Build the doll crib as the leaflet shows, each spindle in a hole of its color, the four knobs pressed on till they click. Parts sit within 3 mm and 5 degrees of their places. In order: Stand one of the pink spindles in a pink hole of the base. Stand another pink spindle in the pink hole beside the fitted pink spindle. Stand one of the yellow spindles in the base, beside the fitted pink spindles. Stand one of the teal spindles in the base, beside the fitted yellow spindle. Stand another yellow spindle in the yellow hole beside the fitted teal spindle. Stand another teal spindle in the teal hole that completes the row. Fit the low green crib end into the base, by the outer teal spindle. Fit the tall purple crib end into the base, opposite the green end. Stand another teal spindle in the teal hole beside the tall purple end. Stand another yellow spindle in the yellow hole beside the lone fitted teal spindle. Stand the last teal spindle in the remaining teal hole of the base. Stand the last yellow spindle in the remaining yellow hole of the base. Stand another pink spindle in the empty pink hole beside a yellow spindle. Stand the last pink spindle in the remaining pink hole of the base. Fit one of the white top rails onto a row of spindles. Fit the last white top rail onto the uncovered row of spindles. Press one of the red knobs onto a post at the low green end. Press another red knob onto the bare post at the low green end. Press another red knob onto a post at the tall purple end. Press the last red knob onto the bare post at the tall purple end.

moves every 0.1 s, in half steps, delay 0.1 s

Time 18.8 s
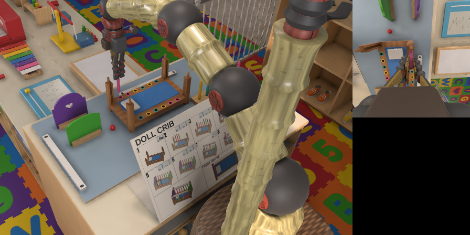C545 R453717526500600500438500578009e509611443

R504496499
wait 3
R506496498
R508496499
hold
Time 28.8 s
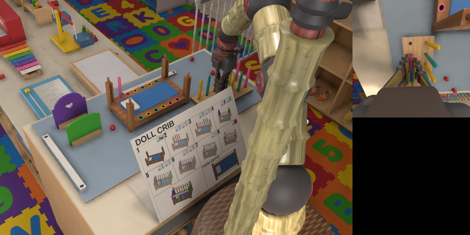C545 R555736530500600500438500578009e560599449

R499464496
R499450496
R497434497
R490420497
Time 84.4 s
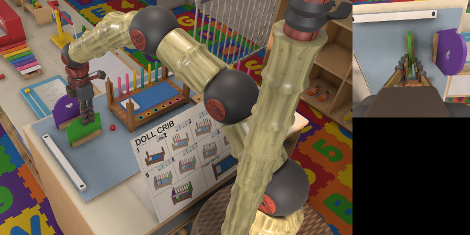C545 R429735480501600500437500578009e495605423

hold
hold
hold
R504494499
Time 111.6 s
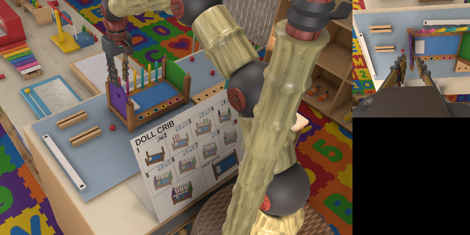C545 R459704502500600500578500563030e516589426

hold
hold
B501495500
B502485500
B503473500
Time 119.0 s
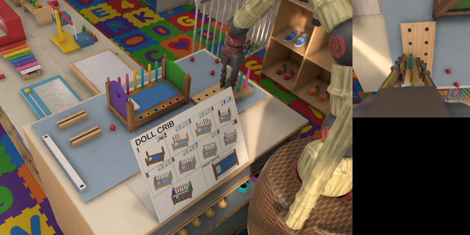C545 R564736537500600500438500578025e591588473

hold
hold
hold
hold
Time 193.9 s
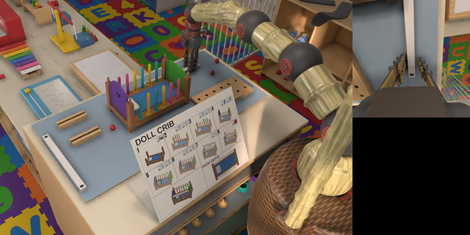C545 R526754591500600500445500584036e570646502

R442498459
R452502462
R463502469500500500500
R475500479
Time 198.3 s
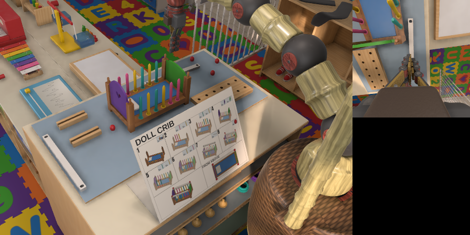C545 R508721579500600500444500583000e563624492

R507556502
R504556500
R504556499
R504554499
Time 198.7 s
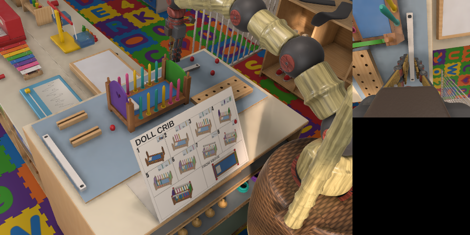C545 R509735579500600500445500583022e562631494

R504552499
R504544499
R503536497
R501530497
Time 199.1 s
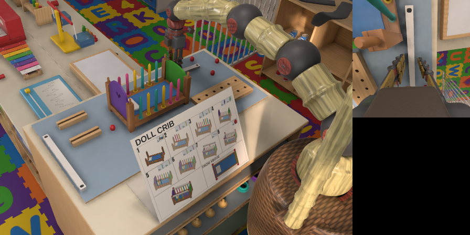C545 R509747580500600500445500583040e562639496

R503528497
R504522499
R504514499
R503506497
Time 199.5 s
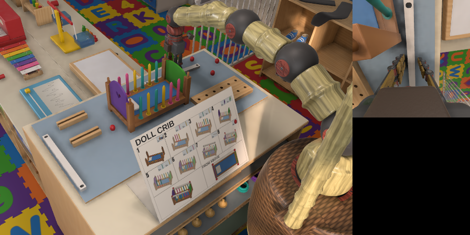C545 R509753580500600500445500583040e561643496

hold
hold
hold
hold
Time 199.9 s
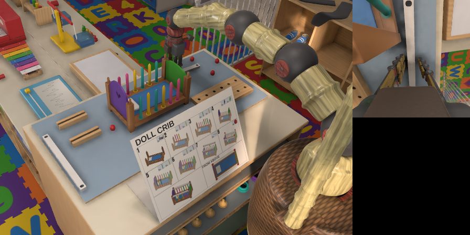C545 R509754580500600500445500583040e561644497

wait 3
R503496497500500500460
hold
hold
R502496499
hold
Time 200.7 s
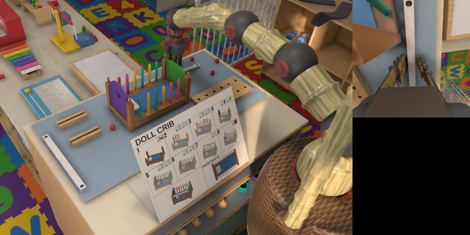C545 R509755579500600500445500583033e561644496

hold
hold
hold
hold
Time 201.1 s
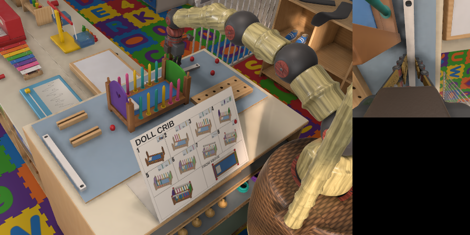C545 R509755580500600500445500583021e561644497

hold
R503490497
R503480497
R503464497
R503450497
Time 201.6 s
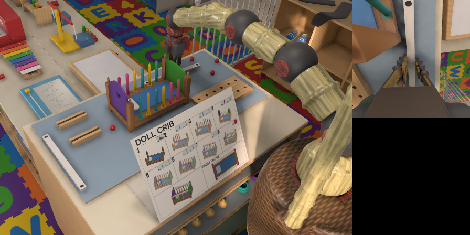C545 R509753580500600500445500583021e561643496

R504432499
R504412499
R502400495
R500392494
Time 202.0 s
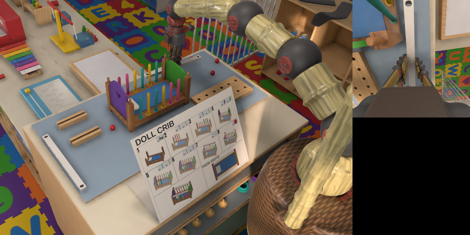C545 R509740580500600501445499583021e562633495

R496390489
R492392484
R480398473498498501500
R466406459498496501500
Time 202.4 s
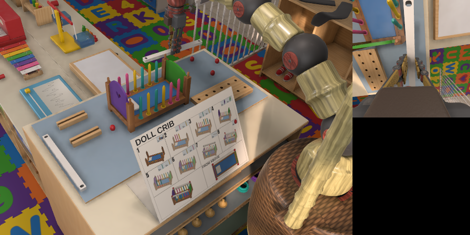C545 R507717578500600501445499583021e563621491

R451426443499496498500
R440448430499496498500
R434468424500496500500
R431482423500494500500
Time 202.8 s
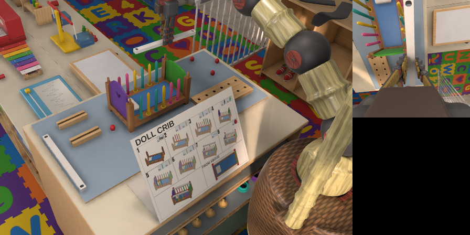C545 R497701567500600500443500582021e559611483

R433494422498494501500
R433506422498496501500
R440514430499496503500
R449518442501496502500
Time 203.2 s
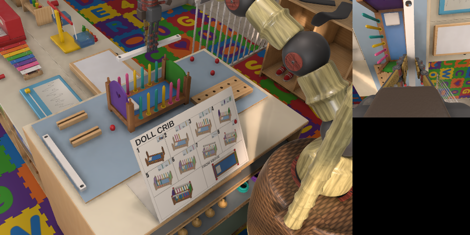C545 R481700550501600500440500580021e552607475

R466524459
R485534478498498501500
R499534492
R502524499
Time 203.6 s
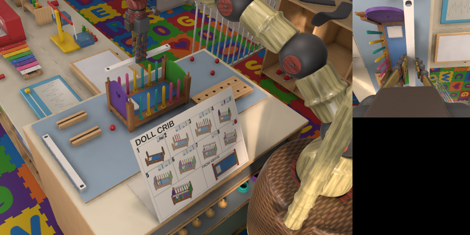C545 R473707541501600500438500578021e547609471

R504510499
R503500497
hold
hold
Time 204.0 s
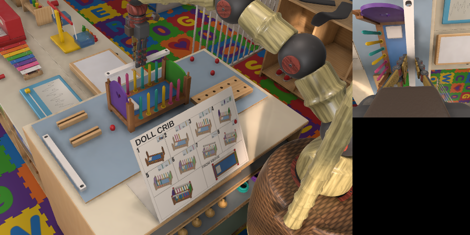C545 R473711541500600500438500578021e547611471

hold
hold
hold
R504496500
hold
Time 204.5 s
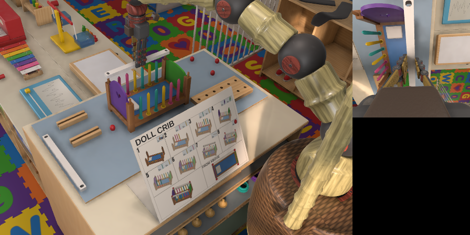C545 R472711541500600500438500578021e547611471

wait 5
R504498499
R502502499
R502506499
R501508497
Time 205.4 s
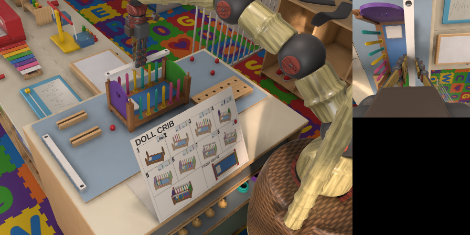C545 R472711541500600500438500578021e547611472

R503508497
R504506499
R504506499501500502500
R504508499
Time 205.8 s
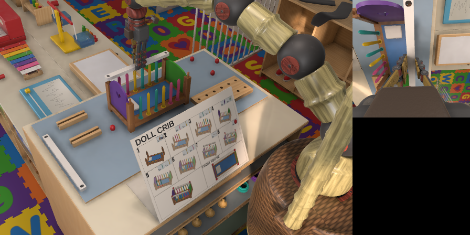C545 R472714541500600500437500578021e546612472

R504508499
R504506499
R502506499
R502508499
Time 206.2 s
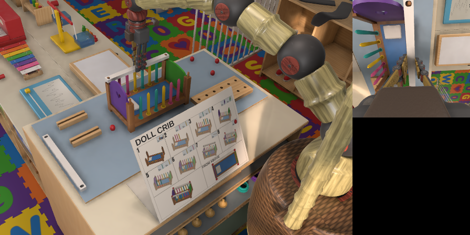C545 R472716541500600500438500578021e546613472

R504508499
R504508499
R504504499
R504506499
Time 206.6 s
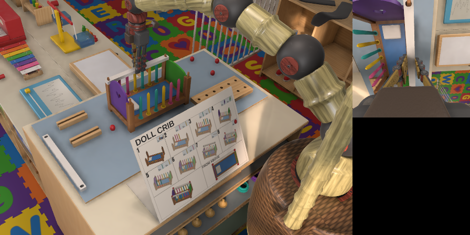C545 R472718541500600500438500578021e546614472

hold
R504496499
hold
hold
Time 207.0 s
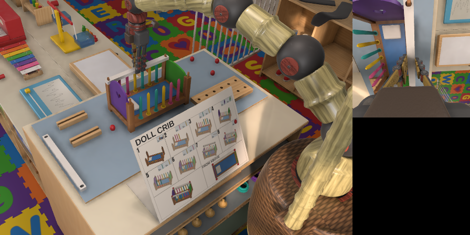C545 R472718541500600500438500578021e546615472

hold
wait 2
R504498499500500500510
hold
hold
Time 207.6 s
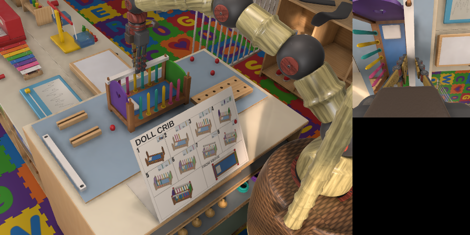C545 R472718541500600500438500578021e546614472

hold
hold
hold
R504490499
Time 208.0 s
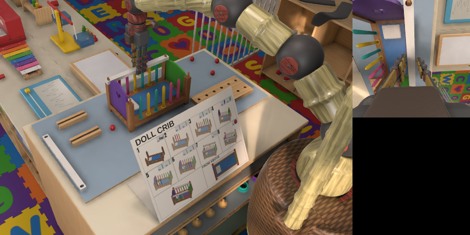C545 R472719541500600500438500578032e546614472

R504482499
R503470497
R499454492500502500500
R494444477500508500500
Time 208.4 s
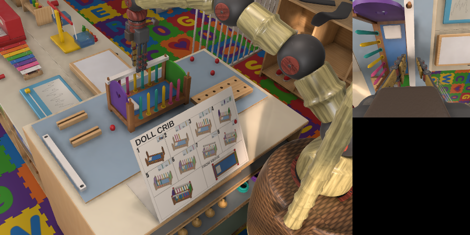C545 R472715540500600500438500578032e546613472

R483448453500520500500
R472458431500528500506
R466470421500532500500
R465480417500534500500
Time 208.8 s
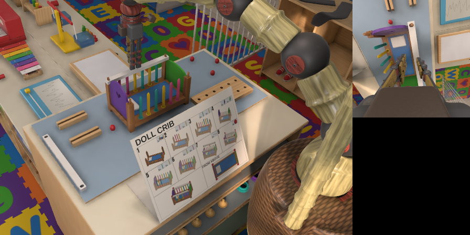C545 R467705529500600501451499587031e546606466

R466488419498536501500
R466490419498536501500
R466494419498534501500
R467498416498534501500
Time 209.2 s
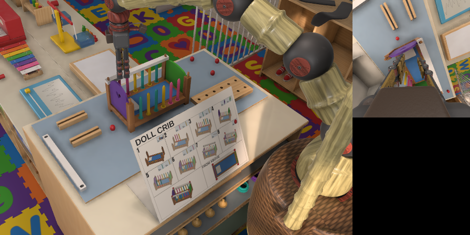C545 R459703512500600501476499597037e543600456

R465502417498536501500
R466502419498536501500
R466508419498534501500
R466508419500534500500
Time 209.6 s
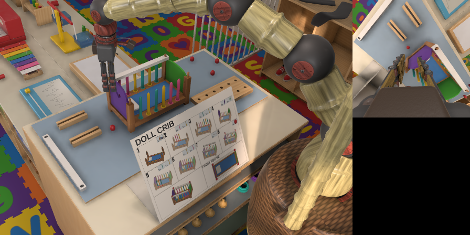C545 R451705494500600500503500600037e539599448

R465512417500534500500
R465514417498534501500
R466518419498536501500
R466520419499536503500
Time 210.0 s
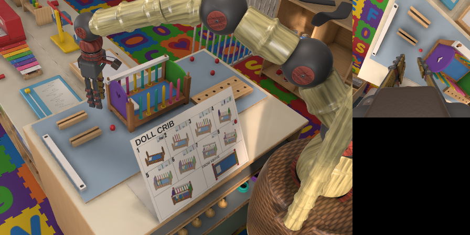C545 R442708476501600500529499596037e535600439

R466522419499534503500
R468526418498534501500
R465532417498534501500
R465540417498534501500
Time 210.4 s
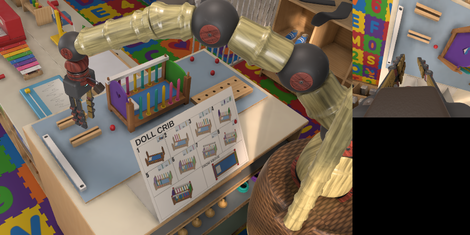C545 R434715458500600500553500585037e529604431

R466546419501534502500
R470556424501534502500
R474564435498528501500
R480566452498520501500
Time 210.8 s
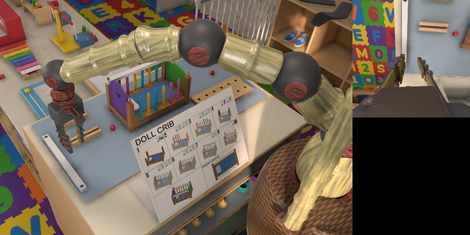C545 R426726441500600501572499569037e522612423

R489560470499514503500
R496546484499508503500
R502528493
R504516499
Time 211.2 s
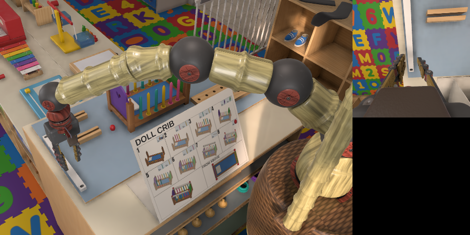C545 R424739435500600500579500562037e518621420

hold
hold
hold
R502496499
hold
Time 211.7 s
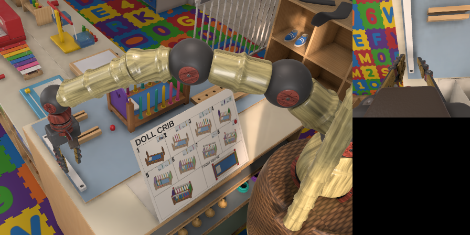C545 R424741435500600500578500562038e517623420

R504496499
hold
hold
hold
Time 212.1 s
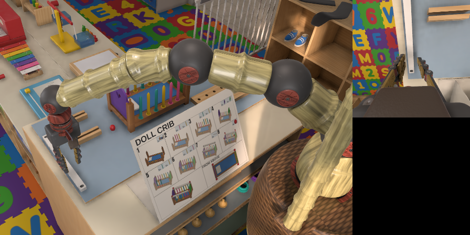C545 R424741435500600500578500562037e517623420

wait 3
R496498508
R487502517
R478510532
R468516542
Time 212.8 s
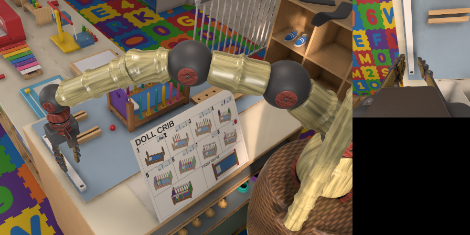C545 R422741437500600500578500562038e516625421

R463520545
R467526542501498502500
R477534530
R489536517
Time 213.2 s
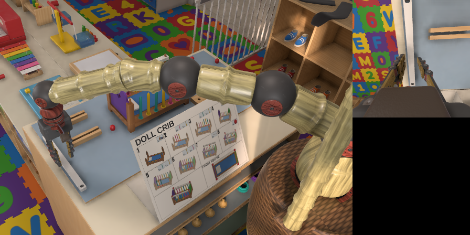C545 R414747446500600500578500563037e512641426

R498528505
R504518500
R506506498
hold
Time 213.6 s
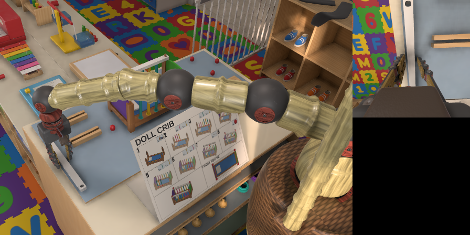C545 R412754448500600500578500563037e510650427

hold
R506496500500500500462
hold
hold
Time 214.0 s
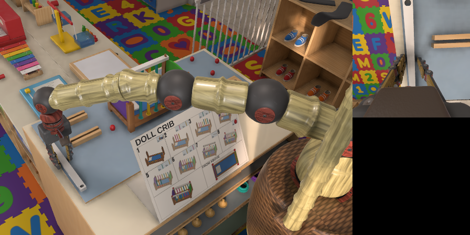C545 R412755449500600500578500563037e510651428

hold
R506494498
hold
hold
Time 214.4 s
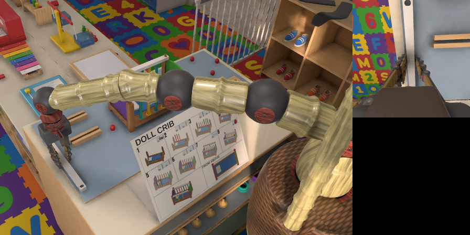C545 R412755449500600500578500563023e510651428

hold
hold
hold
R506494498
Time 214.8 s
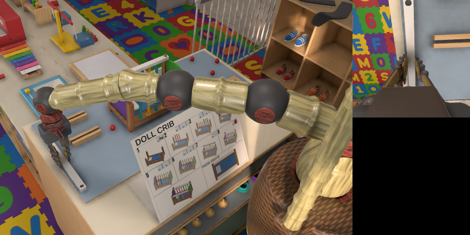C545 R412755449500600500578500563021e510651428

R506484498
R506470498
R506446500
R509428501
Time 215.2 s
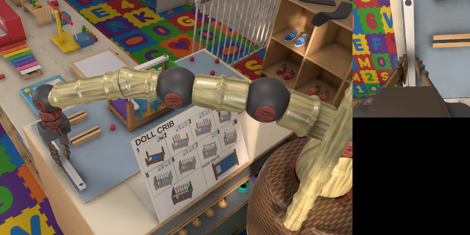C545 R412751448500600500578500563021e510649427

R515410507500494500500
R530402517500488500500
R547406529500478500500
R560418542499470498500
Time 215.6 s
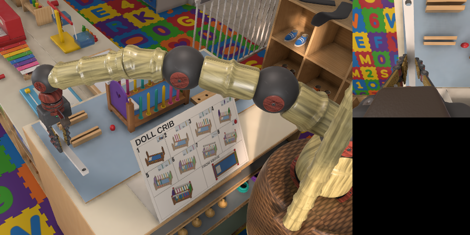C545 R415733451499600500574501568021e514633428

R569434549501466497500
R570444551501464497500
R569450549501464497500
R569454549499464498500
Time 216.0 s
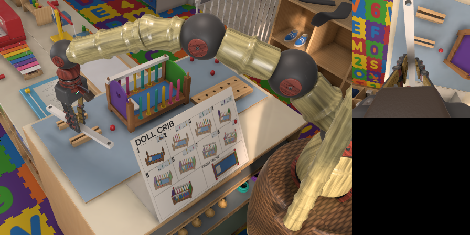C545 R429719462499600500554500584021e524613432

R571458548500464500500
R570460551502464499500
R572462550501464497500
R569462549501464497500
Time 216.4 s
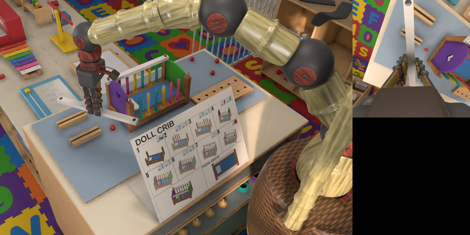C545 R444711473499600500529500596021e534600436

R570464551500464500500
R569466549500464500500
R569468549501466497500
R569468549501466497500
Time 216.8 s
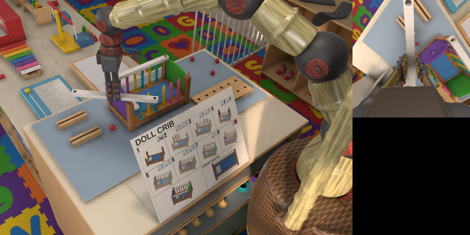C545 R459704484499600500502500600021e544590440

R569470549502464499500
R570472551500464500500
R572474550500464500500
R569476549501464497500
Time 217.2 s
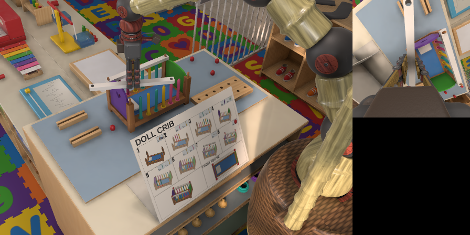C545 R474699495499600499475500597021e554584444

R569480549501464497500
R569486547502466499500
R563496545502468499500
R558508541502472499500
